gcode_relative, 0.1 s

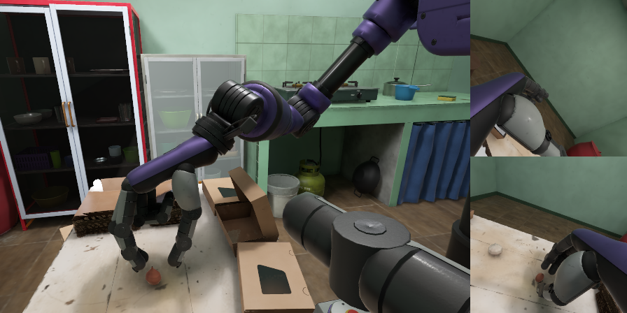R 825 -15 52, 9 31 -95, 99 -10 7, 38, tips 26 50 218, 41 114 219, 11 114 219, -17 70 116, -37 69 105. L 789 397 310, 51 -86 -2, -85 -51 13, 168, tips 26 18 216, 37 -182 218, 7 -183 219, -22 -184 213, -49 -181 180. Camera 774 463 405, -20 -93 -32, -98 21 0

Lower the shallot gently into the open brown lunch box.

T1 G91 G1 X1.2 Y3.1 Z-5.7 A0.0 B0.0 C0.0 S34.8
T1 M100 (thumb) -0.5 1.7 0.0
T1 M100 (ring) 0.1 0.3 -1.0
